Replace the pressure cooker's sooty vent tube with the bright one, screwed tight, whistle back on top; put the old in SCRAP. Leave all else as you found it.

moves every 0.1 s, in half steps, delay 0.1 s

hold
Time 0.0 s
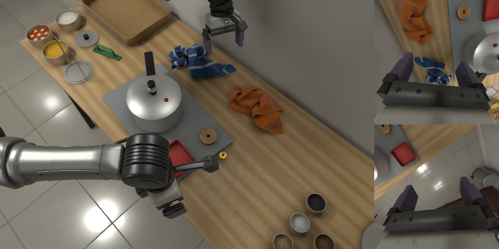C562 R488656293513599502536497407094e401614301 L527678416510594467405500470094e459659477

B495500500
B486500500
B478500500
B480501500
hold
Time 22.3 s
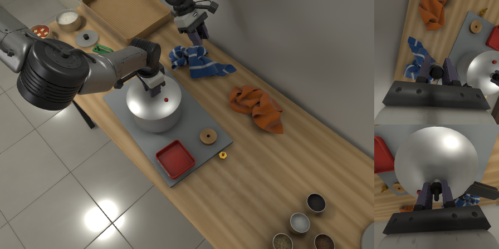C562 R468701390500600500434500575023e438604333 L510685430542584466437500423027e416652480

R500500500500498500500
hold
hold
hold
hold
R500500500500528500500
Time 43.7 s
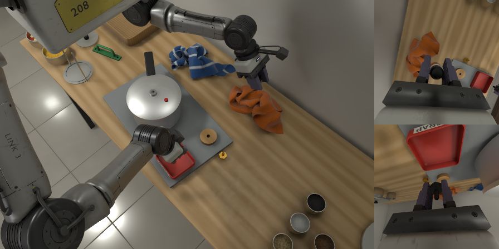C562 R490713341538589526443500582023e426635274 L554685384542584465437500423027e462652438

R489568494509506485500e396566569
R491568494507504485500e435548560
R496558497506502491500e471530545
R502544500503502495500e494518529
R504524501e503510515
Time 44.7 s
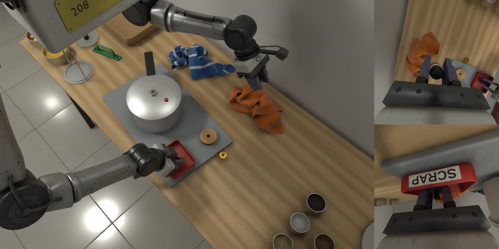C562 R488732340549582530446500584023e411647288 L554685384542584465437500423027e462652438

hold
hold
hold
hold
hold
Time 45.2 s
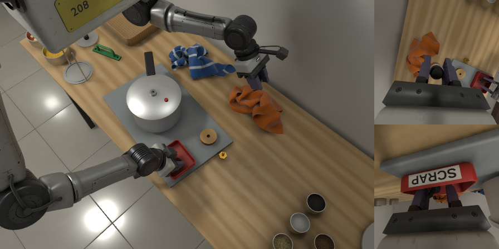C562 R488732340549582530446500584037e411647288 L554685384542584465437500423027e462652438

hold
R498484500499504504500
R496464497501508506505
R499444496500514512500e477494491
R509438494497522516500e484498497
R528456504498528520500e517506507
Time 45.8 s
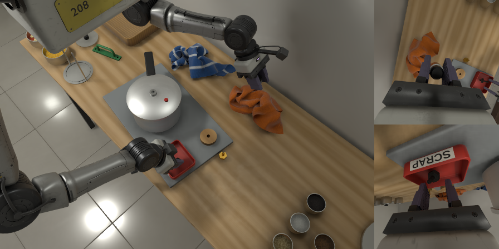C562 R488722339545586525456497590042e407646286 L554686384542584465437500423027e462653438

R546484505498530522500e556508513
R560500508497530524500e573512525
R562508508495530524500e582510527
R559510512497530524500e586506527
R559508510498530522500e584504531
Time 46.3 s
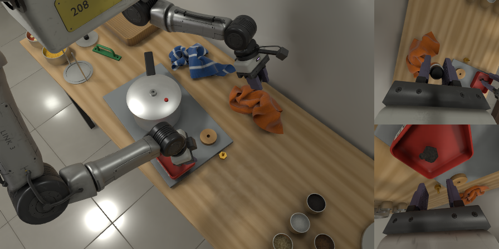C562 R500721341532594513480493598042e421648290 L554686384542584466437500423027e462652438

R559508510496530522500e587496532
R559508510495530524500e589494536
R561508510497530524500
R559508510498530522500
R555508511496528522500
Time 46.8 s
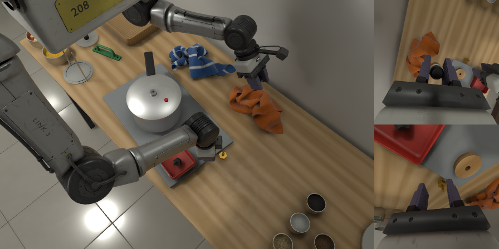C562 R516723344514599504509495599042e444647300 L554685384542584465437500423027e462653438

R551506508496526520500
R539504508497520514500
R525502505498514510500
R512502502e524490513
R506500499500502502500
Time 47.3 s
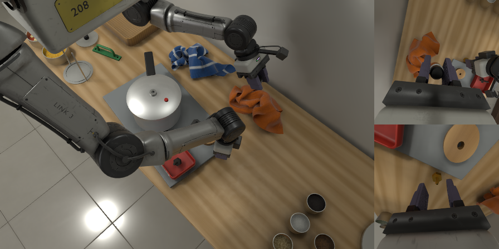C562 R527725346500600500528500596042e459645313 L554685384542584465437500423027e462653438

R500500498
hold
hold
hold
R500512500500500500497
R500526500500498500497
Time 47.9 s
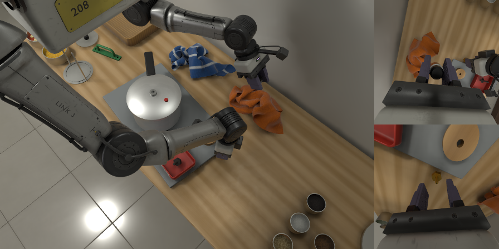C562 R527725346500600500529500596042e461644314 L554685384542584465437500423027e462653438

R500538502
R500544502
R500540502
R500530500
R500516498
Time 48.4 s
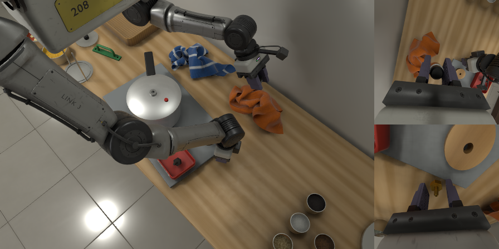C562 R527735346500600500528500596039e463644320 L554685384542584465437500423027e462653438

hold
hold
R500500500500498500461
hold
hold
hold
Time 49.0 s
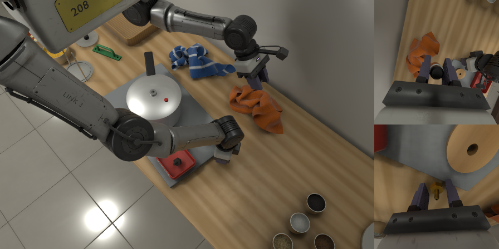C562 R527736346500600500527500596039e464644322 L554685384542584465437500423027e462653438

hold
hold
hold
hold
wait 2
R500484500
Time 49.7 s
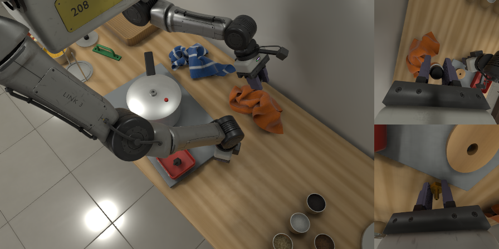C562 R527736346500600500527500596023e464644322 L554685384542584465437500423027e462653438

R500468500
R500452498500496500500
R498440498500488500500
R498422500500476500500
R496410499500468500500
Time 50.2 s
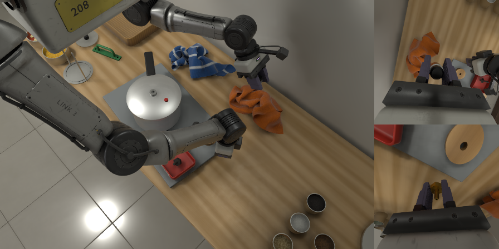C562 R527722346501600500518500598023e461643310 L554685384542584465437500423027e462653438

R496404499500464500500
R494408499500462502500
R492418498500462502500
R490430498502462502500
R488446500502462502500e504478468
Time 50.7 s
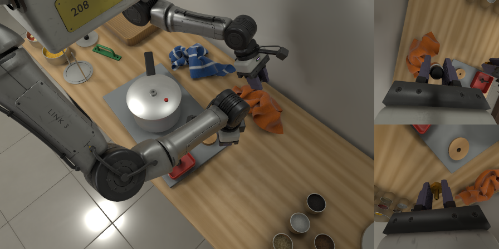C562 R525699345500600500484500599023e463635296 L554685384542584465437500423027e462653438

R486462497500462500500e501482474
R484478499500462500500
R482490496500462500500e507476475
R480498496500462500500e516468473
R480504496500464500500e520462471
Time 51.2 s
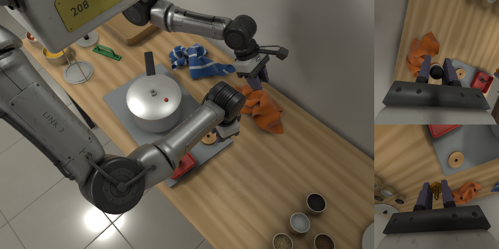C562 R521694345500600500454500589023e463631290 L554685384542584465437500423027e462652438

R478506498500464500500e521462476
R478504498500462500500e521460478
R480504496500464502500e522460482
R482504496500468502500e523462486
R486504499500474500500e520468490
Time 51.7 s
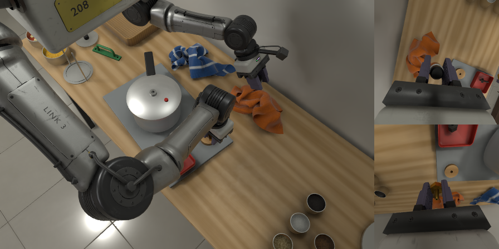C562 R515695344500600500427500569023e469620284 L554685384542584465437500423027e462652438

R490502498500482500500e516476493
R496502499e507488497
hold
hold
hold
R500498500 B499500500
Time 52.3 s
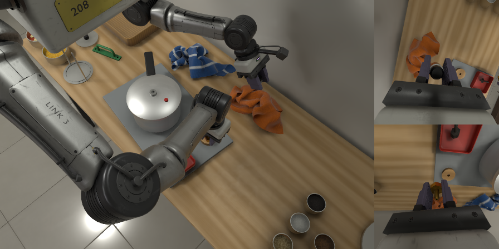C562 R514696344500600500420500560023e472615282 L554685384542584465437500423027e462652438

B493500500
B482501500
B469501500
B457500500
B447500499
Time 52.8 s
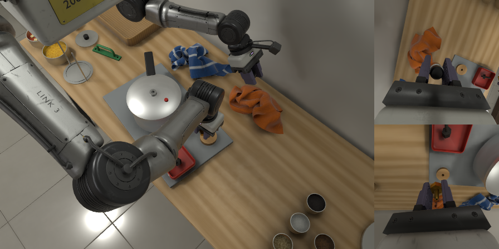C562 R508695350500600500420500561023e467615287 L548685391542584465437500423027e458652443

B440501499
B436501500
B434501500
B436501500
B440501499
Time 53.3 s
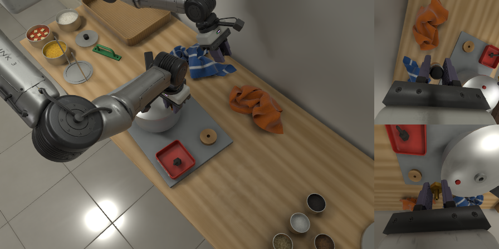C562 R484695374500600500421500561023e445615310 L525685414542584465437500423027e436652465

B447501499
B455500500
B466500500
B479500500
B492500500
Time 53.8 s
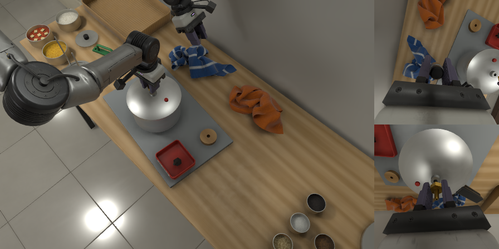C562 R466696392500600500421500561023e425615330 L507686432542584465436500423027e415652486

hold
hold
hold
hold
hold
